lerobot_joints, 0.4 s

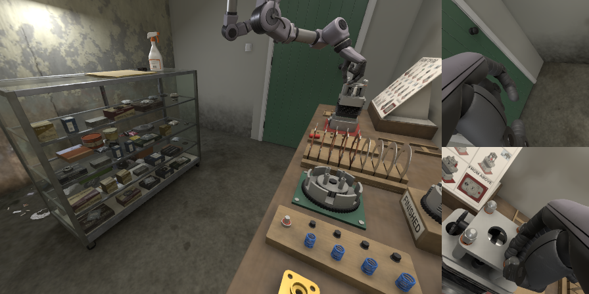R joints -17 3 101 -29 -63 61, 355 -361 1032, 0 1 -100, 63 -78 0, 6, tips 14 35 124, 21 56 125, 5 55 125, -12 42 56, -28 40 51. L joints -5 14 126 10 -83 8, 430 315 1196, 0 0 -100, -100 0 0, 13, tips 15 -27 109, 23 -66 110, 5 -43 74, -11 -40 66, -27 -37 59. Torso joints 772. Base. Camera -475 -995 1143, 30 84 -46, 94 -33 1
{"right_j1.pos": -16.9, "right_j2.pos": 2.6, "right_j3.pos": 100.8, "right_j4.pos": -29.2, "right_j5.pos": -62.7, "right_j6.pos": 61.4, "right_grip.pos": 6, "right_thumb_x.pos": 13.8, "right_thumb_y.pos": 35.0, "right_thumb_z.pos": 124.1, "right_index_x.pos": 21.2, "right_index_y.pos": 55.8, "right_index_z.pos": 125.3, "right_middle_x.pos": 5.0, "right_middle_y.pos": 55.5, "right_middle_z.pos": 124.9, "right_ring_x.pos": -11.7, "right_ring_y.pos": 42.1, "right_ring_z.pos": 56.4, "right_little_x.pos": -27.7, "right_little_y.pos": 39.9, "right_little_z.pos": 51.1, "left_j1.pos": -5.4, "left_j2.pos": 14.0, "left_j3.pos": 126.1, "left_j4.pos": 10.3, "left_j5.pos": -83.1, "left_j6.pos": 8.4, "left_grip.pos": 14, "left_thumb_x.pos": 15.3, "left_thumb_y.pos": -26.8, "left_thumb_z.pos": 108.6, "left_index_x.pos": 22.7, "left_index_y.pos": -66.4, "left_index_z.pos": 109.7, "left_middle_x.pos": 5.0, "left_middle_y.pos": -43.1, "left_middle_z.pos": 73.8, "left_ring_x.pos": -11.3, "left_ring_y.pos": -40.0, "left_ring_z.pos": 65.7, "left_little_x.pos": -27.0, "left_little_y.pos": -37.5, "left_little_z.pos": 59.3, "t1.pos": 772.2, "forward.pos": 0.0, "left.pos": 0.0, "turn_left.pos": 0.0}

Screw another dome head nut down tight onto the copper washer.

{"right_j1.pos": -2.5, "right_j2.pos": -2.4, "right_j3.pos": 87.2, "right_j4.pos": -38.1, "right_j5.pos": -93.0, "right_j6.pos": 103.3, "right_grip.pos": 0, "right_thumb_x.pos": 17.8, "right_thumb_y.pos": 55.9, "right_thumb_z.pos": 116.2, "right_index_x.pos": 20.3, "right_index_y.pos": 45.8, "right_index_z.pos": 121.4, "right_middle_x.pos": 5.0, "right_middle_y.pos": 45.3, "right_middle_z.pos": 120.2, "right_ring_x.pos": -11.7, "right_ring_y.pos": 42.8, "right_ring_z.pos": 55.7, "right_little_x.pos": -27.4, "right_little_y.pos": 39.8, "right_little_z.pos": 51.2, "left_j1.pos": -5.4, "left_j2.pos": 14.0, "left_j3.pos": 126.0, "left_j4.pos": 10.4, "left_j5.pos": -83.1, "left_j6.pos": 8.5, "left_grip.pos": 14, "left_thumb_x.pos": 15.5, "left_thumb_y.pos": -27.2, "left_thumb_z.pos": 108.1, "left_index_x.pos": 22.9, "left_index_y.pos": -66.4, "left_index_z.pos": 109.7, "left_middle_x.pos": 5.0, "left_middle_y.pos": -43.3, "left_middle_z.pos": 73.6, "left_ring_x.pos": -11.5, "left_ring_y.pos": -40.1, "left_ring_z.pos": 65.4, "left_little_x.pos": -27.1, "left_little_y.pos": -37.8, "left_little_z.pos": 58.9, "t1.pos": 772.2, "forward.pos": 0.0, "left.pos": 0.1, "turn_left.pos": 0.0}
